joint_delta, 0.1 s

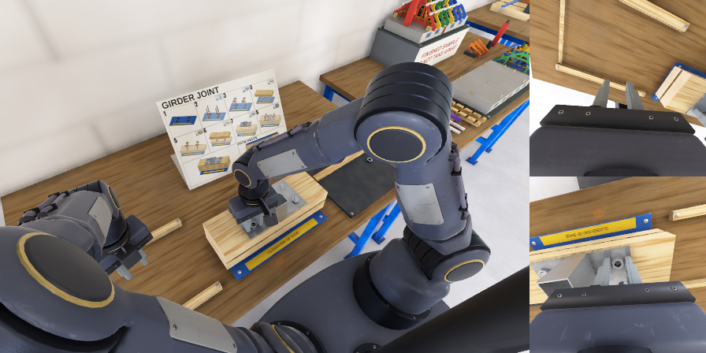R joints -65 51 -36 106 17 43 24, 370 38 113, 0 0 -100, 1 100 0, 26. L joints 13 12 -1 114 -25 52 21, 376 327 171, 0 0 -100, 35 -94 0, 29. Torso joints 582. Base. Camera 33 234 760, 54 -36 -76, -52 -85 3

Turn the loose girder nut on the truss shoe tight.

R552475573498410491294500 B500500500
